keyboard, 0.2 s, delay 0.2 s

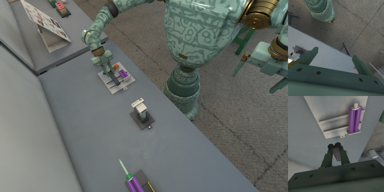R -239 613 533, 29 87 -39, 81 -1 59, 23. L 342 398 286, 0 100 0, 79 0 -61, 110. Base. Camera 736, -6 85 52, 100 7 0

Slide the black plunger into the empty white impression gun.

R> d30 r9 s38 x23
